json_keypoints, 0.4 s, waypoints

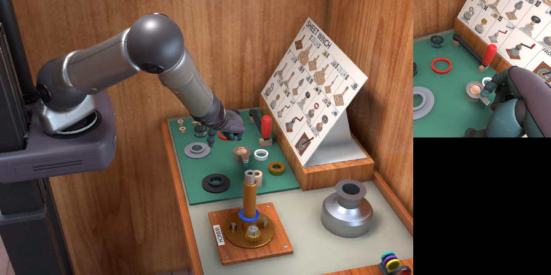R 440 94 137, -14 29 -95, 89 46 1, 35, tips 15 13 125, 15 81 125, 6 44 74, -10 40 66, -22 39 59. Base. Camera 206 -1041 954, 14 81 -57, 98 -19 -3
{"arm": {"points": [456.3, 59.4, 250.5, 415.4, 81.9, 136.6, 464.1, 106.8, 137.1], "thumb": [15.1, 12.5, 124.5], "index": [15.4, 81.0, 125.5], "middle": [6.0, 43.6, 74.3], "ring": [-9.9, 40.2, 65.9], "little": [-21.6, 39.0, 59.4]}, "base": [0.0, 0.0, 0.000]}

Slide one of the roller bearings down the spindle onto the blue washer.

{"arm": {"points": [474.6, 220.9, 177.5, 410.2, 245.8, 75.7, 448.5, 285.0, 75.8], "thumb": [15.2, 12.4, 124.5], "index": [15.5, 81.0, 125.5], "middle": [5.7, 43.4, 73.6], "ring": [-9.9, 40.4, 65.2], "little": [-21.2, 39.5, 59.0]}, "base": [-0.2, -0.1, 0.000]}
